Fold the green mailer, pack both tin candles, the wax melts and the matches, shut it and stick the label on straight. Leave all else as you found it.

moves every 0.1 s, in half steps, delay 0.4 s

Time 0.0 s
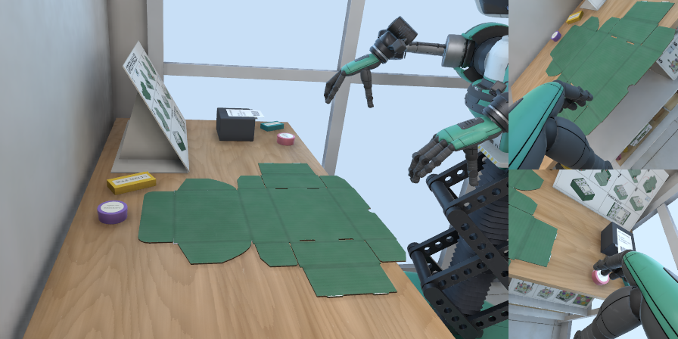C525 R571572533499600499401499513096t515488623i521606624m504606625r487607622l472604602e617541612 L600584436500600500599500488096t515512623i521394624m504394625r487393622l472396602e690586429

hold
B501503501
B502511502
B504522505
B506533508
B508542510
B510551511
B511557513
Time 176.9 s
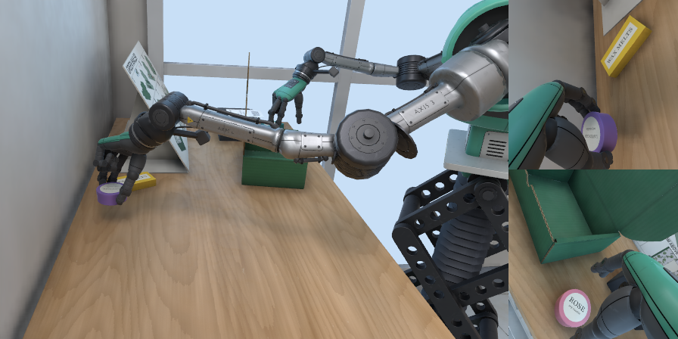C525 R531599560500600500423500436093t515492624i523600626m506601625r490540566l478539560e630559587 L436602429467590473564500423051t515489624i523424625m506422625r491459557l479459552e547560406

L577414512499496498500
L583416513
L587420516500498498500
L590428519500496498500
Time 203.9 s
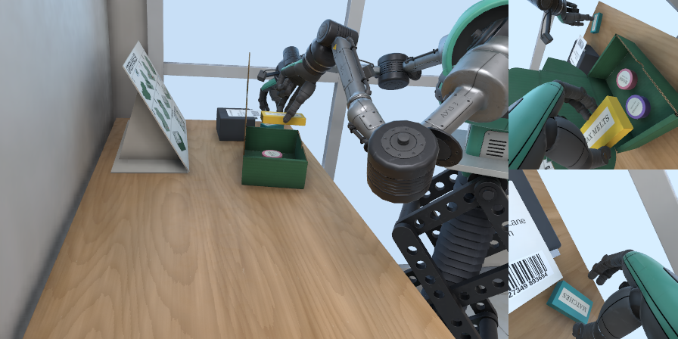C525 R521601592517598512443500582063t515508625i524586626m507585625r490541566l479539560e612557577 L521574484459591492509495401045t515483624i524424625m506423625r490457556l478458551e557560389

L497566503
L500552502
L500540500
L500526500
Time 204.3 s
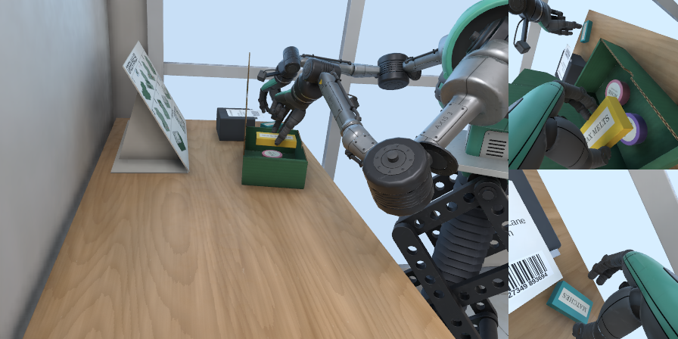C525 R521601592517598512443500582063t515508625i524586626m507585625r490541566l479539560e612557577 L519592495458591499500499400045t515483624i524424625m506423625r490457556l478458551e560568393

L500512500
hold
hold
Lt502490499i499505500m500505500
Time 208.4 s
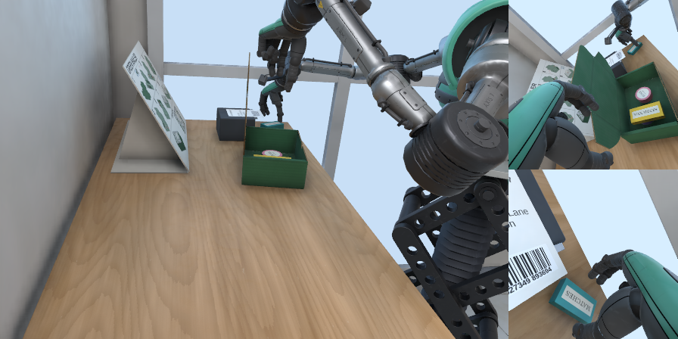C525 R521606593517598513442500581064t515507625i524587626m507586625r490541566l479539560e613559577 L515545459495598517531518406059t515490625i524416626m507416625r490460566l479460559e566547372

hold
Rt500502500i500499500m500497500
Rt500504500i500497500m500495500
Rt500504500m500495500
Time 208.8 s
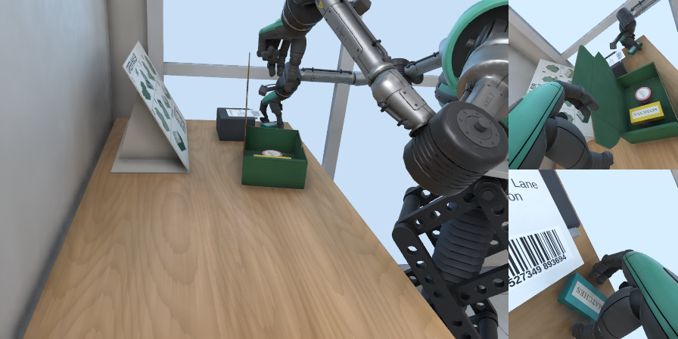C525 R522612594517598513441500581065t515507625i524587626m507587625r490541566l479539560e614561576 L515545460495598517531518406059t515490625i524416626m507416625r490460566l479460559e566547372

Rt500504500i500497500m500495500
Rt500504500i500496500m500495500
Rt500504500m500495500
Rt500504500i500496500m500495500
Rt500504500i500495500m500495500
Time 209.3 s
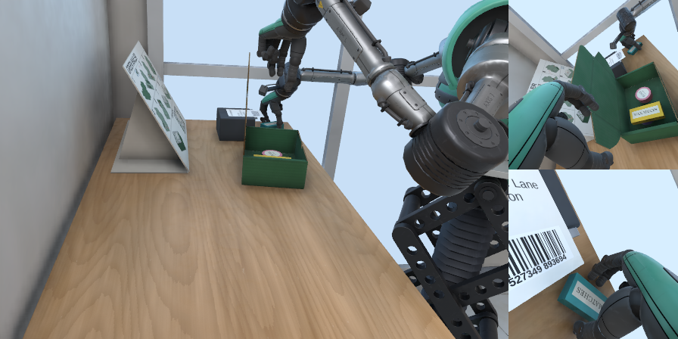C525 R522612594517598513441500581058t515510625i524584626m507583625r490541566l479539560e614561576 L515545460495598517531518406059t515490625i524416626m507416625r490460566l479460559e566547372

Rt500504500i500494500m500495500
Rt500504500i500494500m500495500
Rt500504500i500494500m500495500
Rt500504500i500493500m500494500
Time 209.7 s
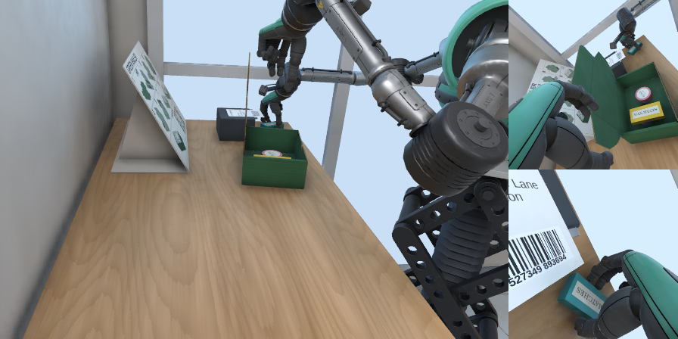C525 R522612594517598513441500581048t515515625i524580626m507576625r490541566l479539560e614561576 L515545460495598517531518406059t515490625i524416626m507416625r490460566l479460559e566547372

Rt499500500i500493500m500500499
Ri500496499
Rt500507499m500497499r500500499l500500499
Rt501513498i499496499m500494499r500500497l500500498
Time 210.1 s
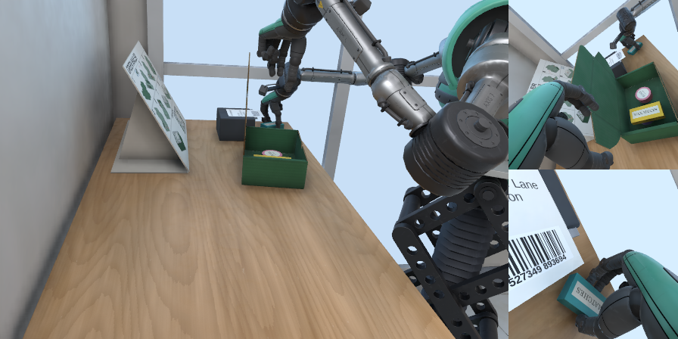C525 R522612594517598513441500581038t516518625i524572626m507571626r490541566l479539560e614561576 L515545460495598517531518406059t515490625i524416626m507416625r490460566l479460559e566547372

Rt502517497i499495499m500492499l501500497
Rt502515497i499494499m499493498r500500497
R502496500i499493498m499492497r500500497l501501497
R500478500i499492498
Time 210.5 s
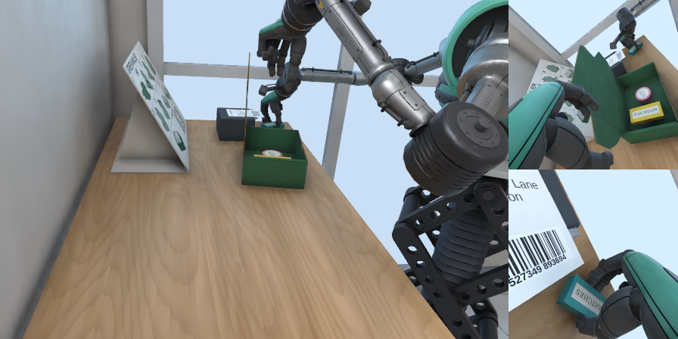C525 R522612594517598513441500581037t515518625i524569625m507570625r490541566l479539559e614561576 L515545460495598517531518406059t515490625i524416626m507416625r490460566l479460559e566547372

R500458500r500500497l500500498
R500444500m500493498r500500497l500500498
R502446499
R500464500r500501497l500501498
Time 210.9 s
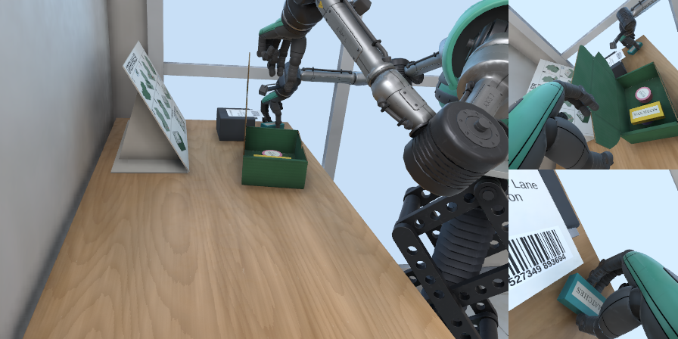C525 R522612594517598513441500581035t516520624i524570626m506569625r490540563l479539556e614561576 L515545460495598517531518406059t515490625i524416626m507416625r490460566l479460559e566547372

hold
hold
Rt500514498i499493499r499501499l500501499
R502496492500498500500
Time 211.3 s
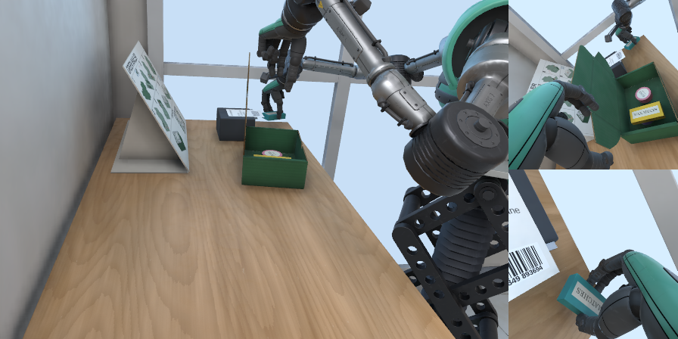C525 R522601594516598513441499581035t516519624i524569625m506569625r491540559l479540553e614559578 L515545460495598517531518406059t515490625i524416626m507416625r490460566l479460559e566547372

R509478461500490500500
R516460424500484500500t501515497r500501499l500501499e510498511
R517450401500480500500
R514452394500478498500
R509458391499476498500
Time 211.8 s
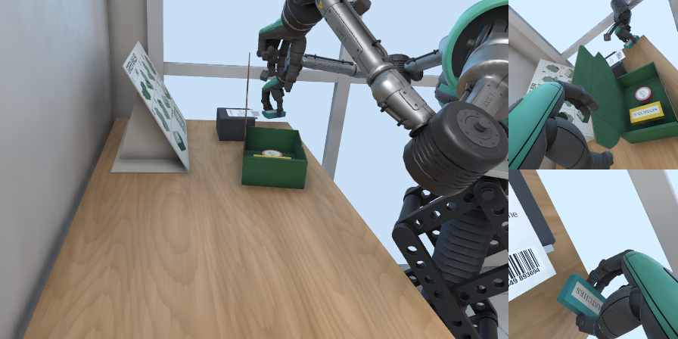C525 R522601594517598513441500581035t515519625i523569626m506569625r490542557l478541552e614558578 L515545460495598517531518406059t515490625i524416626m507416625r490460566l479460559e566547372

R503462390499476498500
R497468388498476500500
R491474387500474500500
R487482386500472498500e463496465
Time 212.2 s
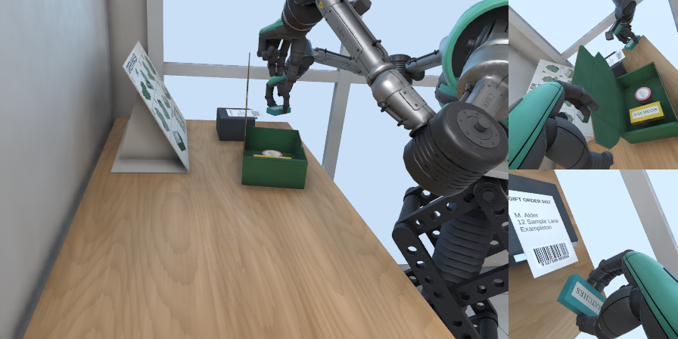C525 R525593579515598515433499574035t515519625i523569626m506569625r490543556l478542551e615558579 L515545460495598517531518406059t515490625i524416626m507416625r490460566l479460559e566547372

R485488388500472498500e462494462
R481498387498470500500e462498458
R481508389498468500500e467504455
R481520397498468500500e473506457
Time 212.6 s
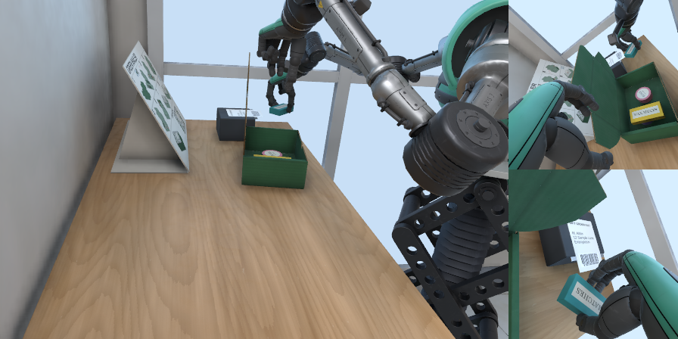C525 R525586554512598517420499560035t515520625i523569626m506569625r490543556l478542551e610559574 L515545460495598517531517406059t515490625i524416626m507416625r490460566l479460559e566547372

R483534412500470500500
R489554440500478502500
R493564468500486502500
R498564491
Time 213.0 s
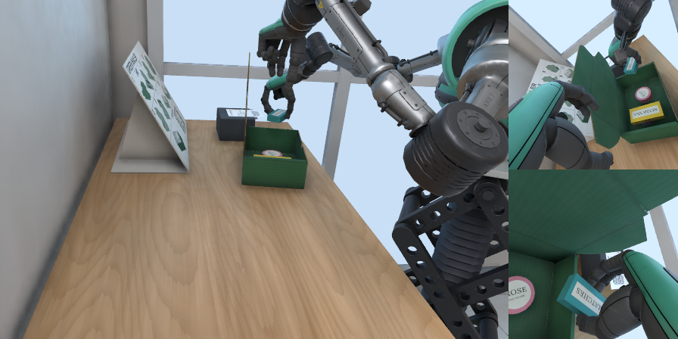C525 R521585531509598520409500541035t515520625i523569626m506569625r490543556l478542551e602559566 L515546460495598517531517406059t515490625i524416626m507416625r490460566l479460559e566547372

R500558498
R501546502
R502536500
R500520502
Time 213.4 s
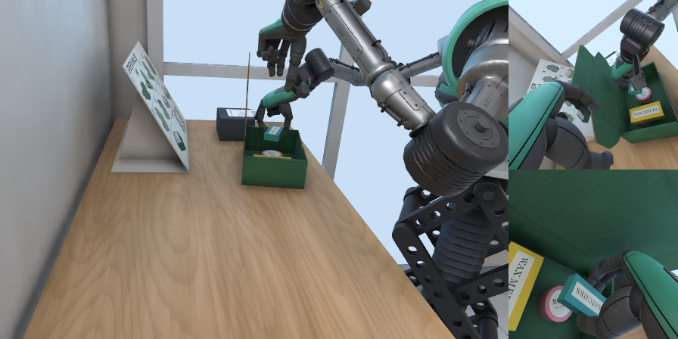C525 R518594518505598521403500526035t515520625i523569626m506569625r490543556l478542551e601562559 L515545459495598517531518406059t515490625i524416626m507416625r490460566l479460559e566547372

hold
hold
Rt500511498i500495499m500494498
Rt500504500i500498500m500498500
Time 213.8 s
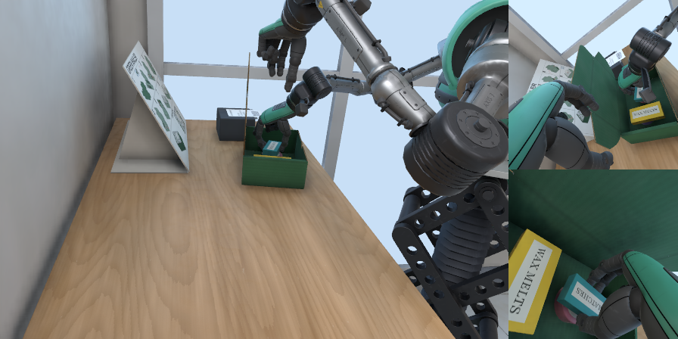C525 R518604517505598521403500525035t515520625i523569626m506569625r490543556l478542551e603565559 L515545460495598517531518406059t515490625i524416626m507416625r490460566l479460559e566547372

Rt500499500i500501500m500501500
Rt500499500i500502500
Rt500499500i500502500m500502500
Rt500498500i500503500m500503500
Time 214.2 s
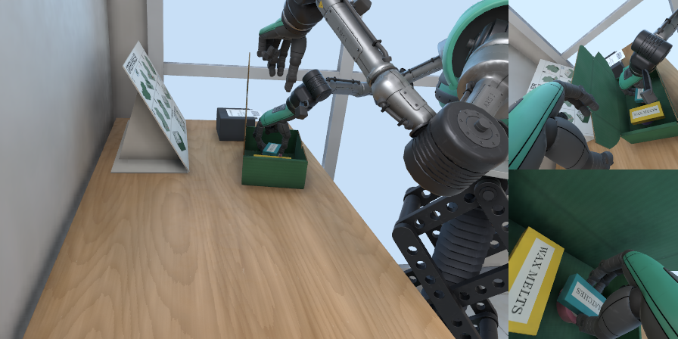C525 R518605517505598521403499525035t515519625i523569626m506569625r490543556l478542551e603566558 L515545460495598517531518406059t515490625i524416626m507416625r490460566l479460559e566547372

Rt500495500i500507500m500507500r500499501l500499501
Ri500507500r500497503l500500503
Rt500499500r500498506l500499504
Rt500502500m500502500r500499504l501498506
R500494500r500500503
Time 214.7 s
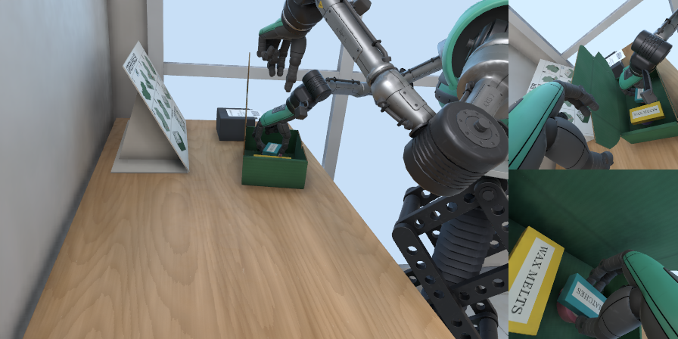C525 R518605518505598521403500526041t515516625i524572626m506572625r490543556l478542551e603566559 L515545460495598517531518406059t515490625i524416626m507416625r490460566l479460559e566547372

R500472500r500500502l500499502
R500444500r500500502l500500502e488478509
R501420504498500501500r500500502
R505406513497500503500r500500502
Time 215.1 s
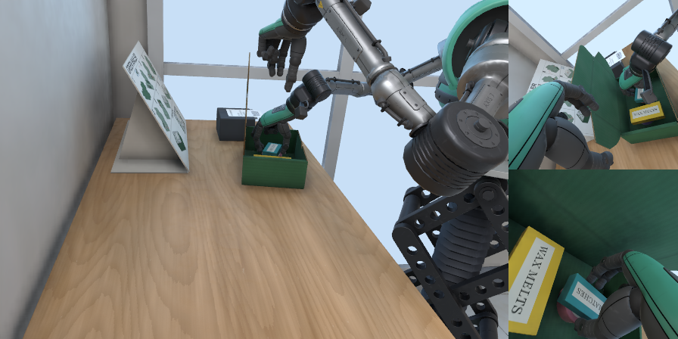C525 R518605518505598521403500526049t515514625i524578626m506578625r490540561l478541555e603566559 L515545460495598517531518406059t515490625i524416626m507416625r490460566l479460559e566547372

R511402531494500507500r500500502
R515404549493502511500r500500502l501499501
R520410564491502510500
R521410569491502512500e530476556
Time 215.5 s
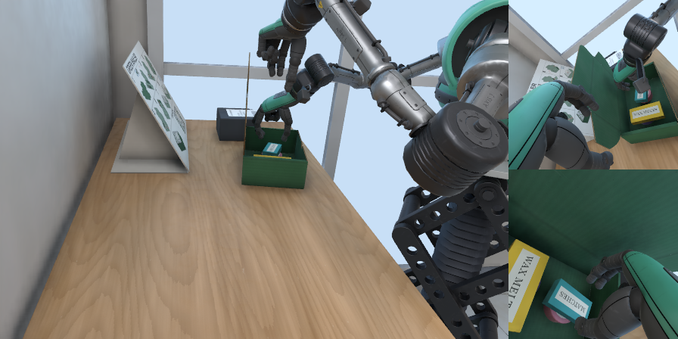C525 R518594518504598520403499526048t515515625i524578626m506578625r490540564l478540559e601562560 L515545459495598517531518406059t515490625i524416626m507416625r490460566l479460559e566547372

R518414572491502512500
R515416575491502512500
R506424581489502514500
R498434582488504518500
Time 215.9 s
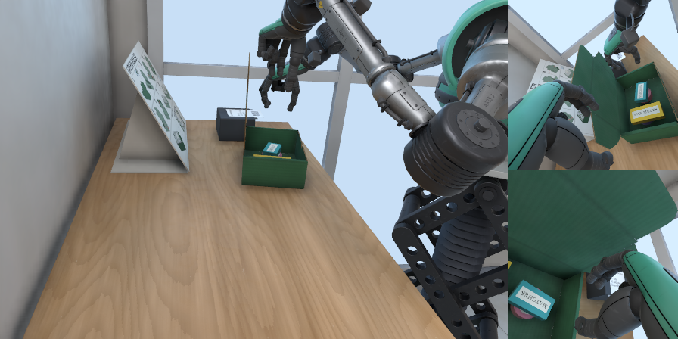C525 R521577526498599516404494526048t515515625i524578626m506578625r490540566l479539560e604558568 L515545459495598517531518406059t515490625i524416626m507416625r490460566l479460559e566547372

R494460554
R497484522
R500498502500500500500
hold
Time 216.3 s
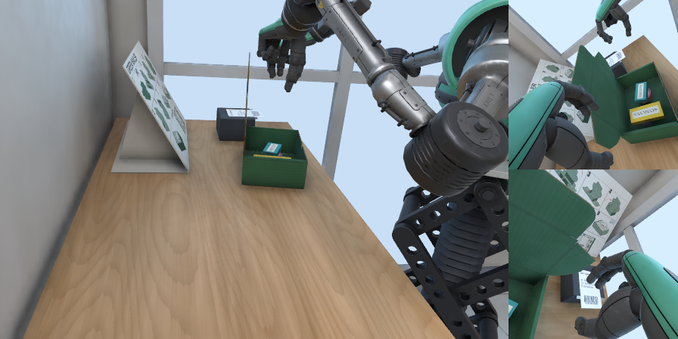C525 R523558544487599508405485529048t515515625i524578626m506578625r490540566l479539560e611554579 L515545459495598517531518406059t515490625i524416626m507416625r490460566l479460559e566547372

hold
Lt500502500i499497500m500499500r500500501
R500500500 Lt500509501i499491501m499493501r500502512l501502505
Lt500517500i498483500m498485501r498488541l501500525
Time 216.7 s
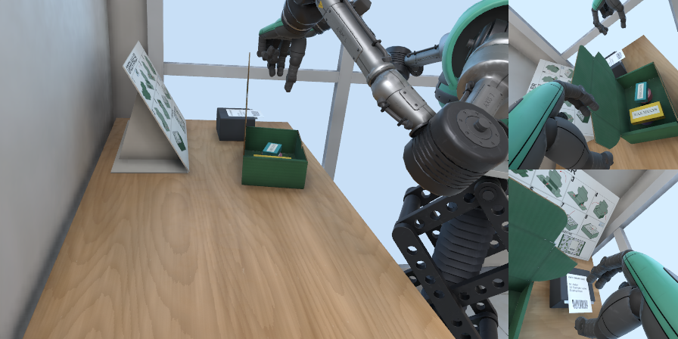C525 R522554549484598506406483530048t515515625i524578626m506578625r490540566l479539560e614553582 L515545460495598517531518406059t515490625i524416626m507416625r490460566l479460559e566547372

Lt500519498i498483498m498481500r497461553l497477546
Li498491498m498485499r496435541l490444540
Li499494498r499451517l491437517
Lr501474501l496462499
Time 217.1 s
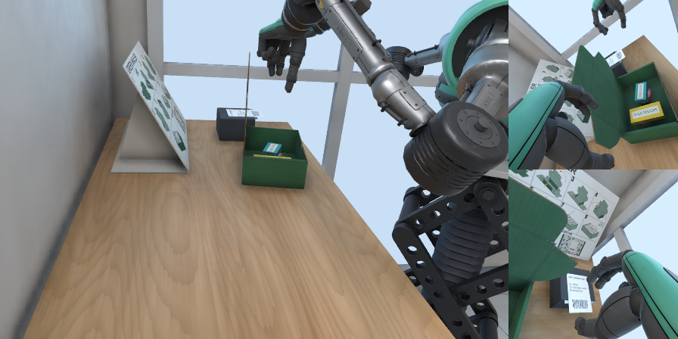C525 R522554549484598506406483530048t515515625i524578626m506578625r490540566l479539560e614553582 L515545460495598517531518406070t515496625i523410626m506412626r490462573l480462563e566547372

Li500498500r501488498l501483493
Lm500499500l501493496
Ri500501500 Ll501496498
Rt500495501i500507501m500504501r500500503 Lr500498499l500498499
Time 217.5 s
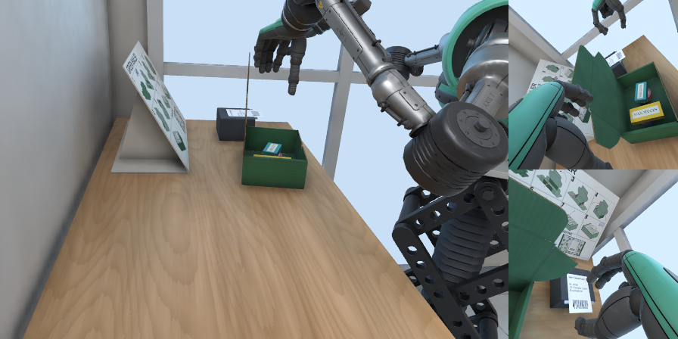C525 R522554548484598506406483530048t515515625i524578626m506578625r490540566l479539560e614553582 L515545460495598517531518406096t515511623i521396624m504395625r487405624l472413609e566547372

Rt500485501i499517501m499513501r499501523l501498511
Rt500477499i498520499m498522500r497524549l499508536
Rt500478497i497517498m498522499r496556551l494537547
Ri498511498m498516499r498559531l490564530
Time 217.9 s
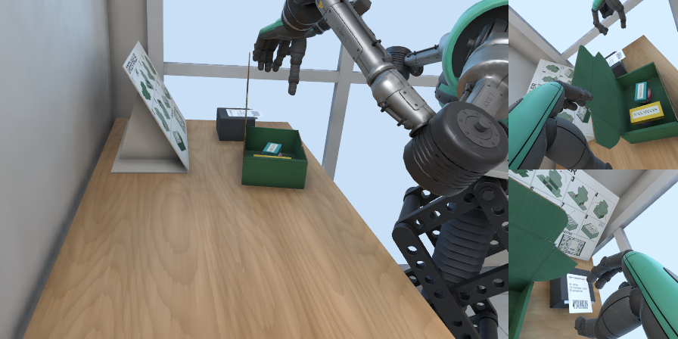C525 R522554548484598506406483530049t515515625i524579626m506578625r490540566l479539560e614553582 L515545460495598517531518406096t515512623i521394624m504394625r488394622l472396602e566547372

Ri499506498r500540508l493556507
Rr501520498l498532494
hold
Rr500506499l501504498
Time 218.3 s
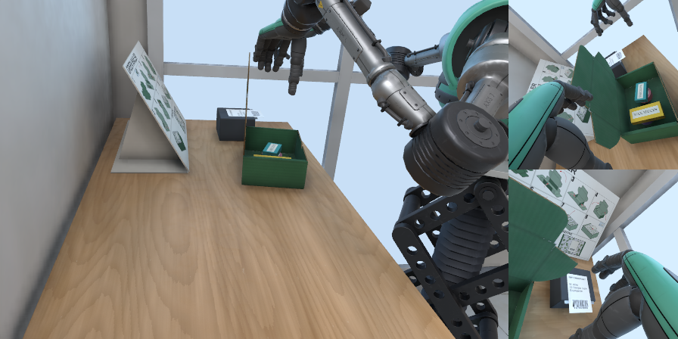C525 R522554548484598506406483530095t515491624i521602625m505602626r487575621l476558605e614553582 L515545460495598517531518406096t515512623i521394624m504394625r488393621l472397603e566547372

B497497505
B491490513
B483482525
B476475534
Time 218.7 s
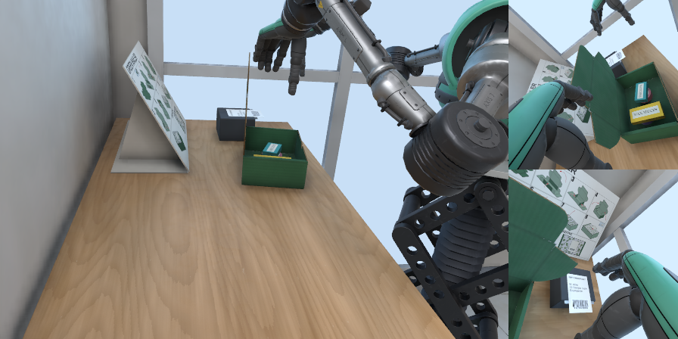C525 R522554548484598506406483530096t515488623i521601626m504606626r487605622l471603603e614553582 L515545460495598517531518406096t515512623i521394624m504394625r488393621l472397603e566547372

B470469543
B466464549
B464461553
B464460554
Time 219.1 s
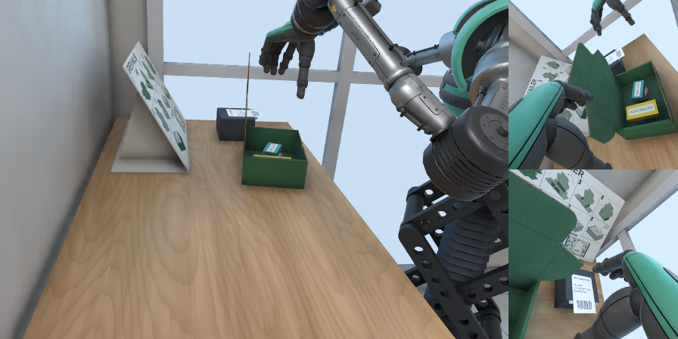C525 R523555546484599506405483527096t515488623i521601626m504606626r487607622l472605602e615553583 L519546457495598517534517408096t515512623i521394624m504394625r488393621l472397603e574547371

B465460554
B466462551
B469467546
B474473538
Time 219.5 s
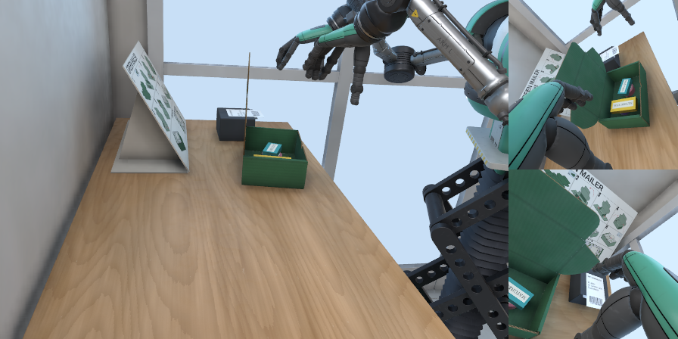C525 R534554538483598503403483514096t515488623i521601626m504606626r487607622l472605602e619553586 L542545449492598516546518413096t515512623i521394624m504394625r488393621l472397603e606547371

B481480529
B488487518
hold
hold
